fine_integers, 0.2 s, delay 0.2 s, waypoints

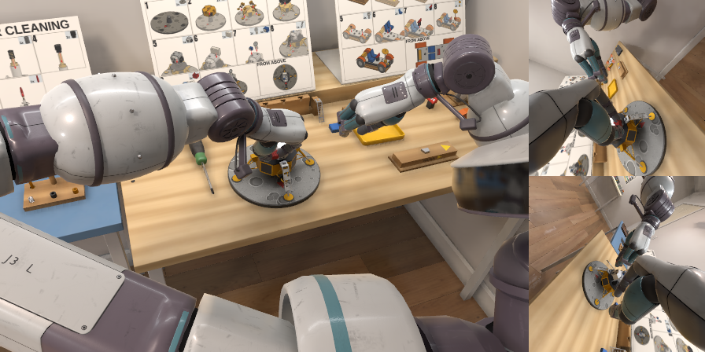R 677 29 953, 47 20 -86, -22 97 11, 9, tips 21 37 153, 23 78 155, 9 54 93. L 637 202 927, 44 7 -90, -33 94 -9, 0, tips 21 -44 153, 24 -74 154, 8 -55 79. Camera -41 280 1523, 71 -6 -70, -6 -100 3
67701,2903,95280,-2535,26137,2172,874,2101,3724,15339,2335,7836,15457,850,5440,9254,63716,20193,92653,-4819,26407,-85,28,2105,-4414,15258,2392,-7422,15413,849,-5542,7940

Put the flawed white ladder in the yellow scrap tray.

65586,9061,94687,-2545,26139,2144,898,2086,3757,15347,2316,7882,15464,848,5435,9259,64097,28829,92333,-4834,26438,-75,0,2310,-6364,14564,2685,-5530,14685,847,-5542,7927
